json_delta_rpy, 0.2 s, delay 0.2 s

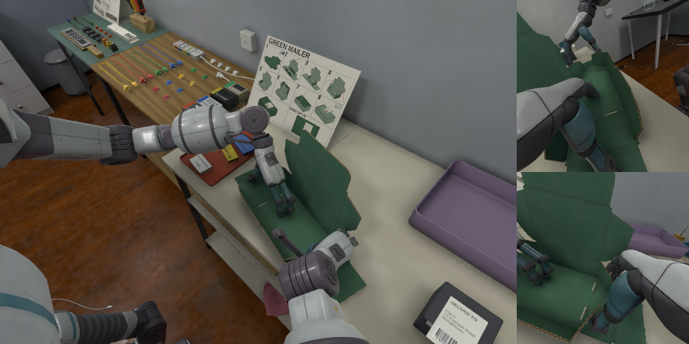R 577 -169 53, 4 34 -94, 99 -12 0, 98, tips 21 6 153, 29 127 150, 6 120 154. L 595 94 7, -19 -1 -98, 0 100 -1, 119, tips 23 32 141, 30 -143 144, 8 -152 137. Base. Camera 295 -381 778, 33 57 -75, 81 -58 -7

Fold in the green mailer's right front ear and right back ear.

{"right": {"position": {"x": -0.1, "y": 2.8, "z": 0.7}, "grip": 0.45, "thumb": {"thumb_x": -0.4, "thumb_y": 6.0, "thumb_z": 1.0}, "index": {"index_x": 0.6, "index_y": -11.4, "index_z": 2.3}, "middle": {"middle_x": 0.0, "middle_y": -1.6, "middle_z": -0.6}}}
